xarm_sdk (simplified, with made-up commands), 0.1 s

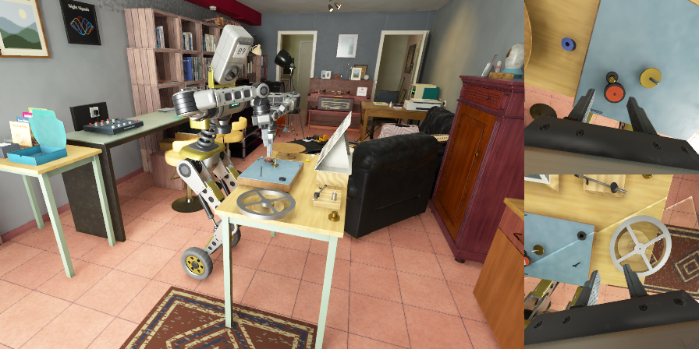R 396 -251 266, 13 7 -99, 47 -88 0, 41. L 278 96 104, 0 0 -100, 22 -98 0, 57. Base. Camera 837 -1321 581, -36 85 -37, 92 40 2
right.set_servo_cartesian([395.6, -251.2, 265.7, -180.0, -8.3, 28.3])
right.set_gripper_position(321)
left.set_servo_cartesian([277.9, 95.5, 103.8, 179.9, -0.2, 12.6])
left.set_gripper_position(444)
base.move(0.0, 0.0, 0.0)

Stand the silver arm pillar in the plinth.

right.set_servo_cartesian([438.8, -240.7, 248.6, -180.3, -13.6, 24.8])
left.set_servo_cartesian([283.7, 119.9, 141.5, 179.9, -0.1, 12.6])
